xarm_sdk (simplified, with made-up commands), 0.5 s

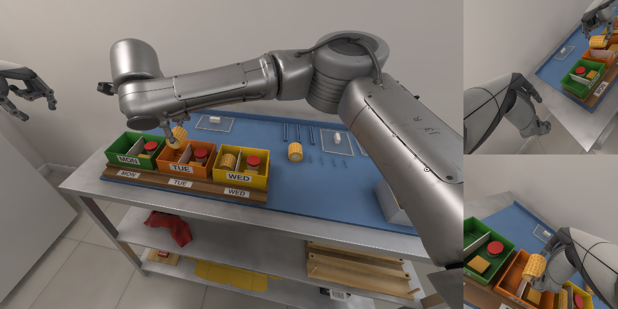R 601 160 157, -1 0 -100, 98 -21 -1, 31, tips 13 17 134, 16 79 135, 7 49 68, -11 46 60. L 601 506 222, 0 -1 -100, -86 51 0, 28, tips 14 -20 134, 16 -82 135, 7 -47 80, -11 -44 71. Base. Head 0 42. Camera 139 4 487, 74 0 -67, 0 -100 0
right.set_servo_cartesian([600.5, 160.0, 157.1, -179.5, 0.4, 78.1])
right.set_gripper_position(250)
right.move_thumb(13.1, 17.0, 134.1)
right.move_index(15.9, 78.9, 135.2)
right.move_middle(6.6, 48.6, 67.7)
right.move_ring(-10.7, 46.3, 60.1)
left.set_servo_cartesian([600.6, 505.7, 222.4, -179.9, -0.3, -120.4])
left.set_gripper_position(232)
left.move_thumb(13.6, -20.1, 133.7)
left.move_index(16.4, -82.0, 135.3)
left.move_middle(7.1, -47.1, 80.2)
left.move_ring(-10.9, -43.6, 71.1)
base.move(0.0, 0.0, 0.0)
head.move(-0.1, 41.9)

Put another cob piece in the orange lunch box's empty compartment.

right.set_servo_cartesian([600.8, 180.2, 141.2, -179.7, -0.1, 78.2])
right.set_gripper_position(123)
right.move_thumb(12.1, 25.0, 133.1)
right.move_index(16.8, 71.0, 134.1)
right.move_middle(6.7, 47.8, 68.5)
right.move_ring(-10.6, 46.4, 60.0)
left.set_servo_cartesian([600.9, 504.9, 222.6, -179.9, -0.3, -120.4])
left.set_gripper_position(231)
left.move_thumb(13.9, -20.0, 133.8)
left.move_index(16.4, -81.5, 135.3)
left.move_middle(7.1, -47.2, 79.5)
left.move_ring(-10.9, -43.5, 71.2)
base.move(0.1, 0.1, 0.0)
